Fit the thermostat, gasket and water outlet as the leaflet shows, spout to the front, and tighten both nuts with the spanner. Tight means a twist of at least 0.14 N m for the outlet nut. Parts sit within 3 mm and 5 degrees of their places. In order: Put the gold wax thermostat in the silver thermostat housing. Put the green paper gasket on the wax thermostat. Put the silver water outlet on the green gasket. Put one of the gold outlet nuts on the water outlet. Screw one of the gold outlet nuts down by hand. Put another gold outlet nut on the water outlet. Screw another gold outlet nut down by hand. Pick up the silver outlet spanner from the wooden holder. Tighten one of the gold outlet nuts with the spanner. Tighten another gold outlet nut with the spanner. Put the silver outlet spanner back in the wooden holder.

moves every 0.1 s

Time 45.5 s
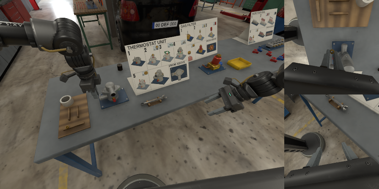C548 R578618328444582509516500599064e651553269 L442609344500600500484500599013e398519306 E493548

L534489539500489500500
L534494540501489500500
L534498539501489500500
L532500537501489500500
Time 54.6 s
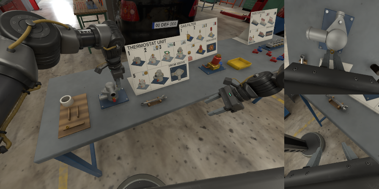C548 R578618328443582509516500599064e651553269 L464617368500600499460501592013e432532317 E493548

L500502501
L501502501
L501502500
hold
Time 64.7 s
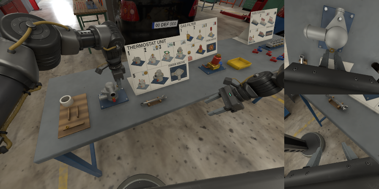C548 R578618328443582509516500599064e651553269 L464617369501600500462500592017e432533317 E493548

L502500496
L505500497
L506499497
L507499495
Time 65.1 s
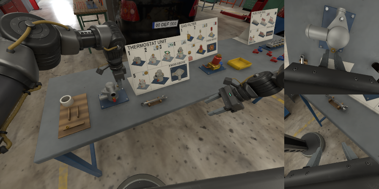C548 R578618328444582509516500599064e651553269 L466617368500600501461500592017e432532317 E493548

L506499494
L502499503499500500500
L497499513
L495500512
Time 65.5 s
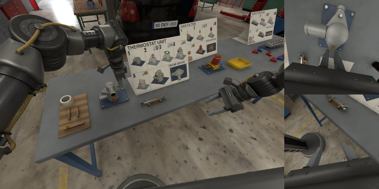C548 R578618328444582509516500599064e651553269 L466617371500600500461500592017e436534318 E493548

L496501504
L497501498
L497499495
L495499494
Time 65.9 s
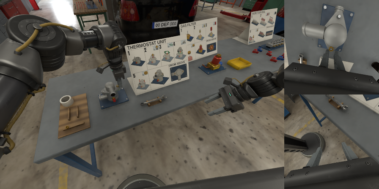C548 R578618328443582509516500599064e651553269 L465617370501600500462500592017e435534317 E493548

L494499494
hold
L498500497
hold
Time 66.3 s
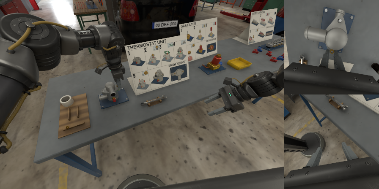C548 R578618328443582509516500599064e651553269 L464617368500600500461500592017e432533317 E493548

hold
hold
L503500499
L504500499
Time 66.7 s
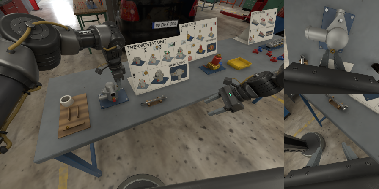C548 R578618328443582509516500599064e651553269 L465617368500600500461500592017e432533317 E493548

L505500498
L506500497
L506500495
L505500494
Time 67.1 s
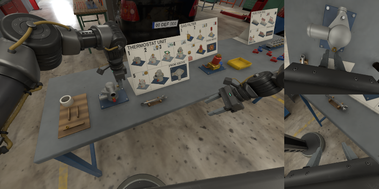C548 R578618328443582509516500599064e651553269 L467617367500600500462500592017e433533317 E493548

L501500503
L497500514
L495500513
L496500504
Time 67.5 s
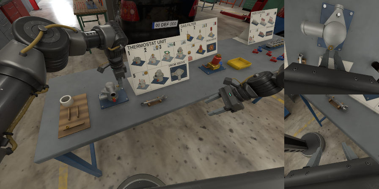C548 R578618328443582509516500599064e651553269 L466618371500600500462501592017e437534317 E493548

L497499497
L497499494
L495499494
L494499495
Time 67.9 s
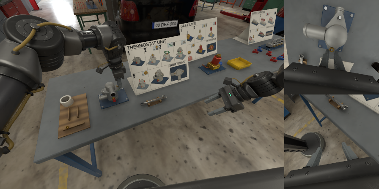C548 R578618328443582509516500599064e651553269 L465617369501600500462500592017e433534317 E493548

L497500495
L502500496
L506500497
L506500497
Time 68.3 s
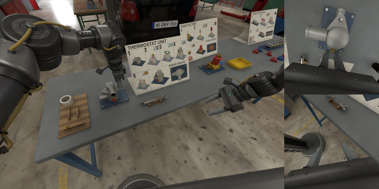C548 R578618328444582509516500599064e651553269 L466617368500600500461500592017e433533317 E493548

L507500495
L505500494
L501500503
L496499514
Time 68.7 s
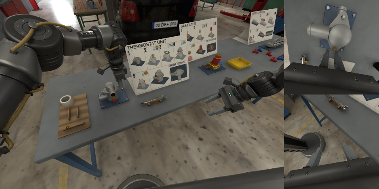C548 R578618328443582509516500599064e651553269 L466617369500600500462500592017e433533318 E493548

L496500512
L496500504
L497500497
L497499495
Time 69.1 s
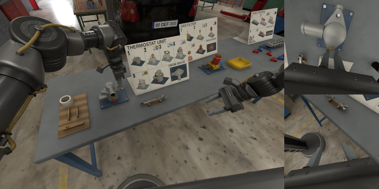C548 R578618328443582509516500599064e651553269 L465617370501600500462500592016e435534317 E493548

L495499494
L493499494
L497499495
L502500496
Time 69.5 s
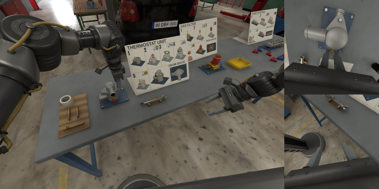C548 R578618328443582509516500599064e651553269 L465617368501600500461500592017e432534317 E493548

L506500497
L506500497
L506500495
L505500494
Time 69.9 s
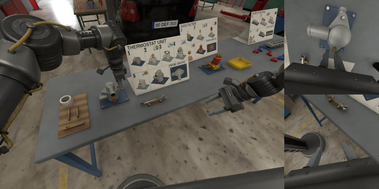C548 R578618328443582509516500599064e651553269 L467617367500600500462500592017e432533317 E493548

L501500503
L497500514
L495500513
L496500504
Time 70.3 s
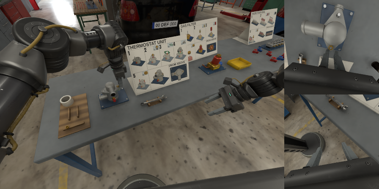C548 R578618328443582509516500599064e651553269 L466617371500600500462501592017e437535317 E493548

L496499497
L497499495
L494499494
L493499494
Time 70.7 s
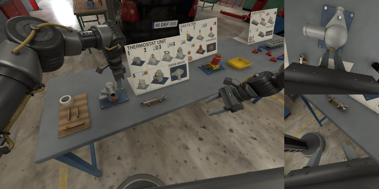C548 R578618328443582509516500599064e651553269 L465617369501600500462500592017e433534318 E493548

L497499495e495494499
L503500496
L506500497
L506500497
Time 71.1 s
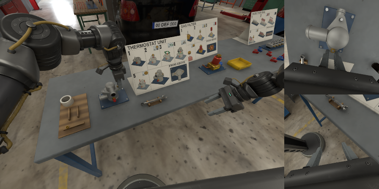C548 R578618328444582509516500599064e651553269 L465617368500600500461500592017e433533317 E493548

L506500495
L505500495
L502500503
L497500513
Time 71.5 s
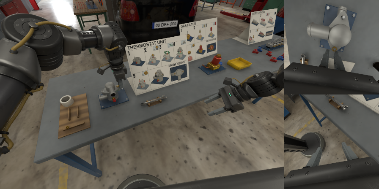C548 R578618328443582509516500599064e651553269 L467617369500600500462500592017e434533318 E493548

L496500512
L496500504
L497500497
L496499495
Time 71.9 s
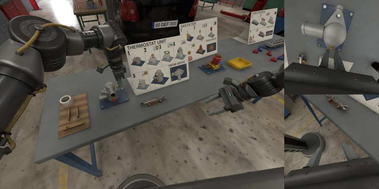C548 R578618328443582509516500599064e651553269 L465618370500600500462500592016e435534317 E493548

L495499494
L493499495
L495500496
L498500497
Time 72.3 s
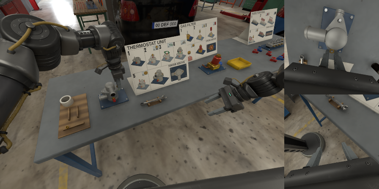C548 R578618328443582509516500599064e651553269 L464617368500600500461500592017e432533317 E493548

hold
hold
hold
hold
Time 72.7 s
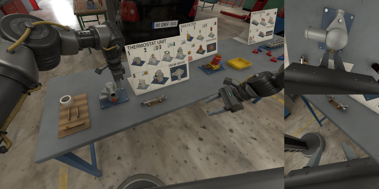C548 R578618328443582509516500599064e651553269 L464617368500600500462500592017e431533317 E493548

L502500499
L504500499
L505500498
L506500497
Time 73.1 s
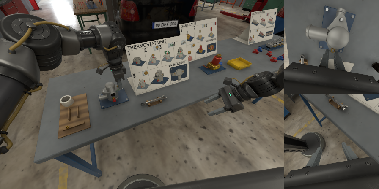C548 R578618328444582509516500599064e651553269 L465617368500600500461500592017e433533317 E493548

L506500495
L505500495
L500500504
L496500514
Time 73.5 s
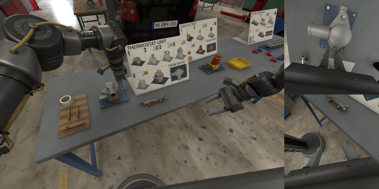C548 R578618328443582509516500599064e651553269 L466617369500600500462500592017e434533318 E493548

L495500512
L496500504
L497499497
L497499495
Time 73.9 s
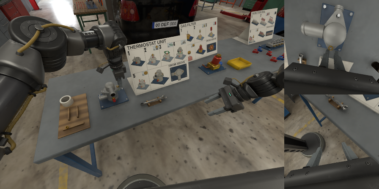C548 R578618328443582509516500599064e651553269 L465617370501600500462500592016e435534317 E493548

L494499494
L493499494
L497499495
L503500496
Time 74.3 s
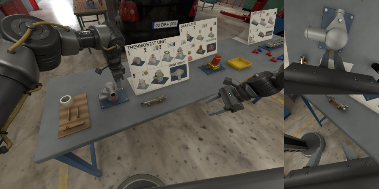C548 R578618328443582509516500599064e651553269 L464617368500600500461500592017e432533317 E493548

L506500497
L506500497
L506500495
L505500495
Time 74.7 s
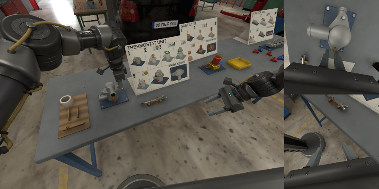C548 R578618328443582509516500599064e651553269 L467617367500600500462500592017e432533317 E493548

L500500504
L496500514
L495500512
L496500504
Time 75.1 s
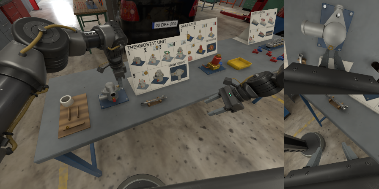C548 R578618328443582509516500599064e651553269 L465618371500600500462501592017e436535317 E493548

L497500497
L497499495
L494499494
L493499494
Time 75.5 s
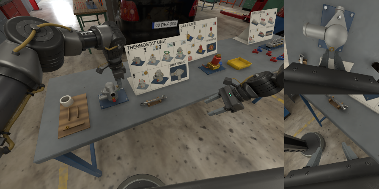C548 R578618328443582509516500599064e651553269 L465618369501600500462501592017e433534318 E493548

L496499495
L501499496
L505500497
L506500497
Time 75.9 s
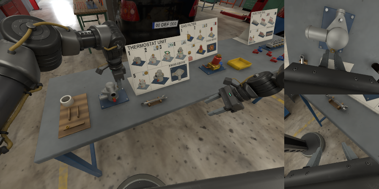C548 R578618328444582509516500599064e651553269 L465617368500600500461500592017e432534317 E493548

L507500495
L505499495
L501500503
L497500513
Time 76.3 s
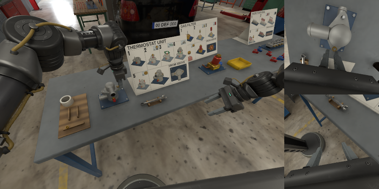C548 R578618328443582509516500599064e651553269 L466617369500600500461500592017e433534318 E493548

L496500512
L496500504
L496500498
L496499495
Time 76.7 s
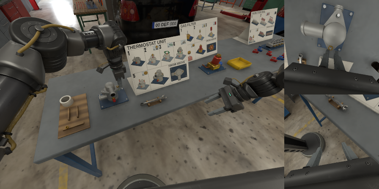C548 R578618328443582509516500599064e651553269 L465618370501600500462500592016e435535317 E493548

L494499493
L493499493
L497499495
L502499496
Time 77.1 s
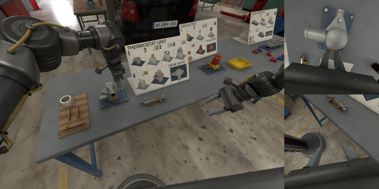C548 R578618328444582509516500599064e651553269 L464617368501600500461500592017e432534318 E493548

L506500497
L506500497
L506500495
L505500495
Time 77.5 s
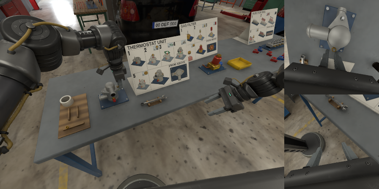C548 R578618328443582509516500599064e651553269 L466617367500600500462500592017e432534317 E493548

L501500503
L497500513
L496500512
L496500504
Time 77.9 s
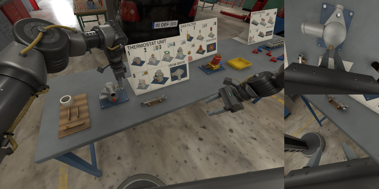C548 R578618328443582509516500599064e651553269 L466618371500600500462500592017e436535318 E493548

L497500497
L497499495
L494499494
L493499494
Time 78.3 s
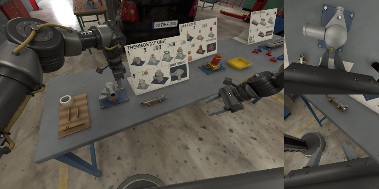C548 R578618328443582509516500599064e651553269 L465617369501600500462500592017e433535318 E493548

L494500496
L497500497
hold
hold
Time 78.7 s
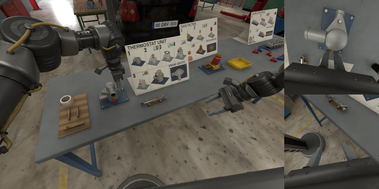C548 R578618328444582509516500599064e651553269 L464618368501600500462500592017e431534318 E493548

hold
hold
hold
L503500500
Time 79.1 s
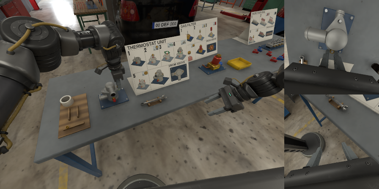C548 R578618328443582509516500599064e651553269 L464617368500600500462500592017e431534318 E493548

L506500499
L507500498
L506500497e503496499
L505499495e501495499
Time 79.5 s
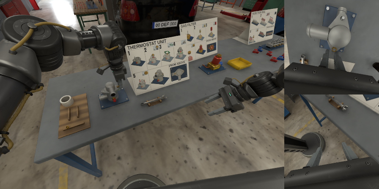C548 R578618328443582509516500599064e651553269 L466617367500600500462500592017e433534317 E493548

L504499496e501495499
L501500504e508496499
L497500514
L495499513
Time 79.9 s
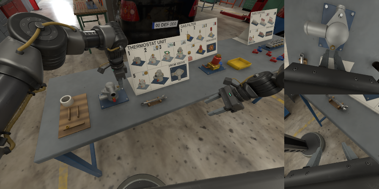C548 R578618328444582509516500599064e651553269 L466617371500600500462500592017e436533317 E493548

L495500504
L496500497
L496499495
L496499495
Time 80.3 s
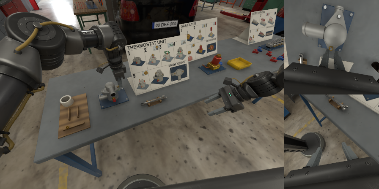C548 R578618328443582509516500599064e651553269 L465617370501600500462500592016e435532317 E493548

L494500495
L497500494
L500500494
L503500496
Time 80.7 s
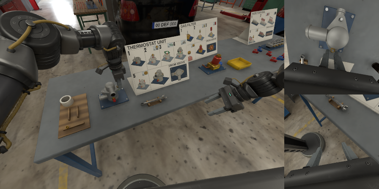C548 R578618328444582509516500599064e651553269 L465617368501600500461500592017e433532317 E493548

L505500497
L507500495
L507500495
L504500502
